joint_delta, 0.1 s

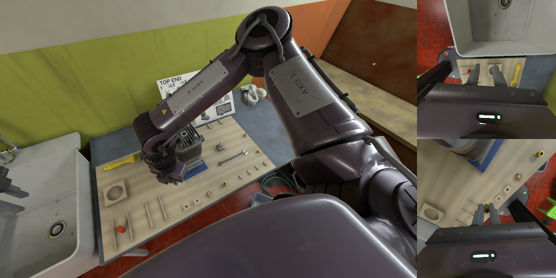R joints 108 14 -121 111 -60 7 -130, 387 -31 947, 0 0 -100, -72 -69 0, 12. L joints 132 57 -138 100 -75 19 29, 477 362 1053, 0 0 -100, 99 -13 0, 30. Torso joints 793. Base. Head -28 52. Camera 123 -34 1496, 54 -29 -79, -47 -88 0

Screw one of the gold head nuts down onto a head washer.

R566544518507473569426488 B500500500
